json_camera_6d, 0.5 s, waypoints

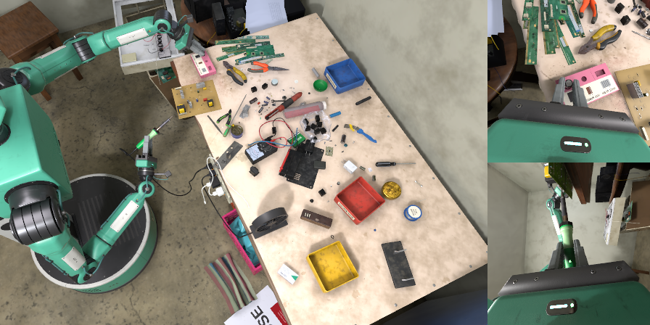R -397 -97 1505, 3 -99 11, 13 11 99, 21. L -186 -489 1590, 67 38 63, -10 90 -43, 16. Base. Camera 1997, 1 -44 -90
{"right": {"position": [-0.397, -0.097, 1.505], "rotation": [0.991, 0.019, -0.130, 0.127, 0.113, 0.985], "gripper": 0.021}, "left": {"position": [-0.186, -0.489, 1.590], "rotation": [0.733, -0.227, -0.641, -0.101, 0.896, -0.433], "gripper": 0.016}, "base": [0.000, 0.000, 0.000]}

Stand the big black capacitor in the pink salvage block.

{"right": {"position": [-0.397, -0.097, 1.505], "rotation": [0.991, 0.020, -0.129, 0.126, 0.112, 0.986], "gripper": 0.000}, "left": {"position": [-0.186, -0.486, 1.596], "rotation": [0.733, -0.227, -0.641, -0.101, 0.896, -0.432], "gripper": 0.011}, "base": [0.000, 0.000, 0.000]}
